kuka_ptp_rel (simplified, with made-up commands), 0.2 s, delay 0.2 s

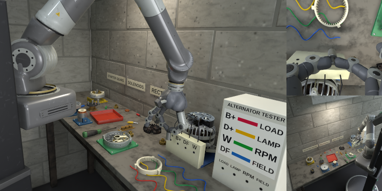R joints 55 32 9 115 -12 42 -130, 401 -332 125, 2 8 -100, 27 96 8, 3, tips 0 -16 157, 30 96 175, 0 10 160, -30 96 175. Torso joints 833. Base. Camera -317 -646 472, 82 51 -26, 53 -84 5

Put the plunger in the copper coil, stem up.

PTP_REL {A1 -7.64, A2 -2.44, A3 -2.60, A4 3.82, A5 4.49, A6 -3.13, A7 12.74}
GRIP(0.0)
